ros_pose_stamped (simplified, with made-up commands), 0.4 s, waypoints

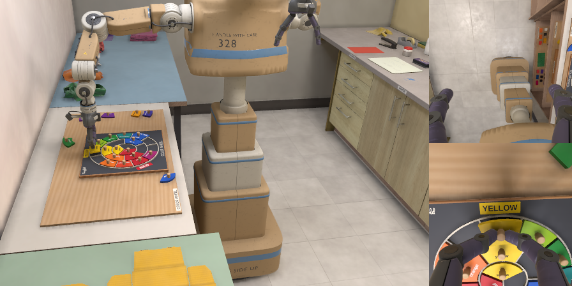R 205 -619 62, 0 0 -100, -100 8 0, 6, tips 0 -11 145, 0 12 146. L 394 108 509, 0 0 -100, 0 -100 0, 126, tips 0 75 146, 0 -74 147. Base. Camera 1718 -435 897, -85 17 -49, 18 98 3
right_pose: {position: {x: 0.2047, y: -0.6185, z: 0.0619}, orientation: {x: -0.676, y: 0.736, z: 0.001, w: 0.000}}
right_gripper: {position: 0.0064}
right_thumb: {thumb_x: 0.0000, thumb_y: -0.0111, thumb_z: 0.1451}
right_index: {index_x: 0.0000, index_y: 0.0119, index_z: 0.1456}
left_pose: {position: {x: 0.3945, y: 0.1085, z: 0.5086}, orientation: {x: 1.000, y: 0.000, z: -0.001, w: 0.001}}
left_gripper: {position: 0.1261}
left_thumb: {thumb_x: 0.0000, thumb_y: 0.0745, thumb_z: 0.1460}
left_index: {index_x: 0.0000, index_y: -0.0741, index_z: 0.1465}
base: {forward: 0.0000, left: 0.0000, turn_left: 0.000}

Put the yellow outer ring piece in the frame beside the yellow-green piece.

right_pose: {position: {x: 0.2052, y: -0.6188, z: 0.0599}, orientation: {x: -0.670, y: 0.742, z: 0.005, w: 0.001}}
right_gripper: {position: 0.0000}
right_thumb: {thumb_x: 0.0000, thumb_y: 0.0030, thumb_z: 0.1387}
right_index: {index_x: 0.0000, index_y: -0.0089, index_z: 0.1353}
left_pose: {position: {x: 0.3946, y: 0.1090, z: 0.5084}, orientation: {x: 1.000, y: 0.000, z: -0.001, w: 0.001}}
base: {forward: -0.0001, left: 0.0000, turn_left: 0.000}
